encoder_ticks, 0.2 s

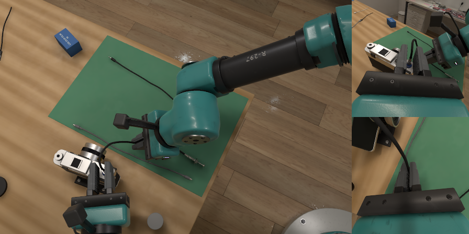R joints -3 62 67 155 -17 -9, 849 -67 46, 57 19 -80, 43 -90 10, 3. L joints 0 71 42 78 58 66, 882 30 135, 41 -91 -6, -91 -41 -1, 16. Camera 710 102 712, 12 -36 -93, -95 -32 0
2017,2756,2815,3806,1856,1945,3,2046,2857,2527,2934,2711,2801,16

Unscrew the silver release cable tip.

2018,2756,2815,3807,1856,1944,0,2047,2918,2380,2850,2838,2905,16
